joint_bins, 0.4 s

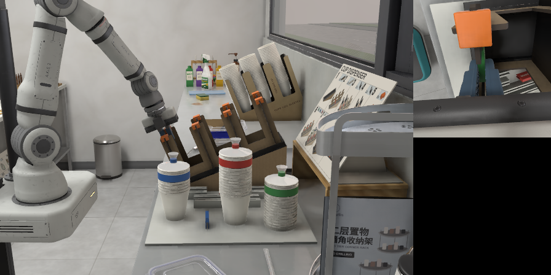R joints -40 8 132 -30 25 -26, 413 240 146, 36 3 -93, 93 4 36, 8. Torso joints 556. Camera 602 -1214 573, -5 96 -26, 100 5 -1

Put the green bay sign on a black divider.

129 133 128 123 124 132 0 128
